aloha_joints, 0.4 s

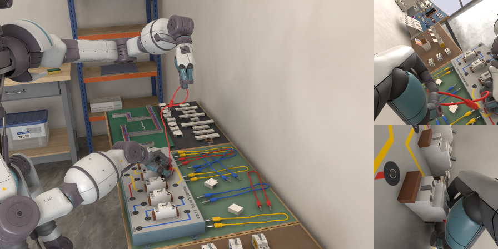R joints 45 24 -69 106 29 -38 -40, 579 184 52, 71 20 -68, -20 98 8, 0, tips 21 44 132, 27 71 135, 8 56 78. L joints 70 62 -47 106 98 -75 -23, 619 275 377, 1 -3 -100, -47 88 -3, 0, tips 25 -49 133, 28 -65 135, 8 -56 79. Torso joints 568. Base. Camera 1005 -1167 843, -24 89 -38, 97 24 -4
[1.214, 1.080, -0.816, 1.849, 1.713, -1.317, -0.396, 0.00, 0.025, -0.049, 0.133, 0.028, -0.065, 0.135, 0.008, -0.056, 0.079, 0.779, 0.425, -1.211, 1.856, 0.505, -0.662, -0.694, 0.00, 0.021, 0.044, 0.132, 0.027, 0.071, 0.135, 0.008, 0.056, 0.078, 0.568, 0.000, 0.000, 0.000]

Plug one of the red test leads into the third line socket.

[1.219, 1.080, -0.812, 1.849, 1.714, -1.320, -0.396, 0.00, 0.028, -0.072, 0.119, 0.033, -0.044, 0.120, 0.009, -0.056, 0.079, 0.783, 0.423, -1.213, 1.851, 0.504, -0.664, -0.696, 0.00, 0.027, 0.064, 0.121, 0.031, 0.050, 0.122, 0.008, 0.056, 0.078, 0.568, 0.000, 0.000, 0.000]
